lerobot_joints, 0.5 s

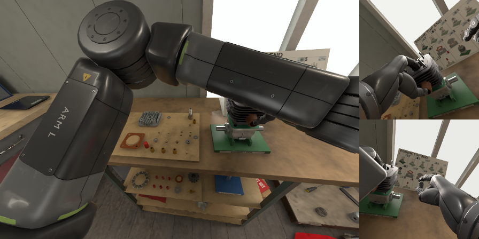R joints -18 117 39 122 -104 25 -110, 529 -193 179, 29 49 -82, 92 9 38, 0, tips 33 78 94, 29 110 121, 5 40 64, -10 38 59, -22 37 55. L joints 136 1 -101 101 65 -105 113, 520 -30 190, 44 20 -88, -82 -32 -48, 51, tips 14 -8 124, 23 -74 125, 9 -73 126, -10 -43 56, -22 -42 50. Torso joints 170. Base. Head 25 30. Camera 170 36 409, 68 37 -64, 41 -91 -8
{"right_j1.pos": -18.0, "right_j2.pos": 116.8, "right_j3.pos": 38.7, "right_j4.pos": 121.7, "right_j5.pos": -103.9, "right_j6.pos": 24.6, "right_j7.pos": -110.4, "right_grip.pos": 0, "right_thumb_x.pos": 32.6, "right_thumb_y.pos": 77.8, "right_thumb_z.pos": 94.4, "right_index_x.pos": 29.2, "right_index_y.pos": 109.7, "right_index_z.pos": 121.1, "right_middle_x.pos": 5.3, "right_middle_y.pos": 39.8, "right_middle_z.pos": 64.4, "right_ring_x.pos": -9.8, "right_ring_y.pos": 38.0, "right_ring_z.pos": 58.9, "right_little_x.pos": -22.0, "right_little_y.pos": 37.0, "right_little_z.pos": 55.0, "left_j1.pos": 136.2, "left_j2.pos": 1.3, "left_j3.pos": -101.1, "left_j4.pos": 100.8, "left_j5.pos": 64.7, "left_j6.pos": -104.9, "left_j7.pos": 112.7, "left_grip.pos": 53, "left_thumb_x.pos": 14.2, "left_thumb_y.pos": -8.0, "left_thumb_z.pos": 124.4, "left_index_x.pos": 23.1, "left_index_y.pos": -73.9, "left_index_z.pos": 125.2, "left_middle_x.pos": 8.7, "left_middle_y.pos": -73.3, "left_middle_z.pos": 125.7, "left_ring_x.pos": -10.0, "left_ring_y.pos": -42.6, "left_ring_z.pos": 55.8, "left_little_x.pos": -22.4, "left_little_y.pos": -41.5, "left_little_z.pos": 50.5, "t1.pos": 169.5, "forward.pos": 0.0, "left.pos": 0.0, "turn_left.pos": 0.0, "pan.pos": 25.0, "tilt.pos": 30.1}

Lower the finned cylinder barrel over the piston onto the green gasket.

{"right_j1.pos": -18.2, "right_j2.pos": 116.7, "right_j3.pos": 38.6, "right_j4.pos": 121.9, "right_j5.pos": -104.3, "right_j6.pos": 24.5, "right_j7.pos": -110.1, "right_grip.pos": 0, "right_thumb_x.pos": 32.5, "right_thumb_y.pos": 78.4, "right_thumb_z.pos": 94.1, "right_index_x.pos": 29.2, "right_index_y.pos": 109.5, "right_index_z.pos": 121.2, "right_middle_x.pos": 5.4, "right_middle_y.pos": 39.8, "right_middle_z.pos": 64.3, "right_ring_x.pos": -9.9, "right_ring_y.pos": 37.3, "right_ring_z.pos": 58.8, "right_little_x.pos": -21.5, "right_little_y.pos": 37.2, "right_little_z.pos": 55.2, "left_j1.pos": 136.4, "left_j2.pos": -0.2, "left_j3.pos": -101.6, "left_j4.pos": 100.0, "left_j5.pos": 64.4, "left_j6.pos": -106.1, "left_j7.pos": 113.6, "left_grip.pos": 37, "left_thumb_x.pos": 20.8, "left_thumb_y.pos": -56.2, "left_thumb_z.pos": 111.3, "left_index_x.pos": 21.6, "left_index_y.pos": -54.7, "left_index_z.pos": 120.5, "left_middle_x.pos": 5.8, "left_middle_y.pos": -52.7, "left_middle_z.pos": 117.1, "left_ring_x.pos": -10.6, "left_ring_y.pos": -42.5, "left_ring_z.pos": 55.8, "left_little_x.pos": -22.1, "left_little_y.pos": -41.5, "left_little_z.pos": 50.4, "t1.pos": 170.8, "forward.pos": 0.0, "left.pos": 0.0, "turn_left.pos": 0.0, "pan.pos": 24.9, "tilt.pos": 30.1}
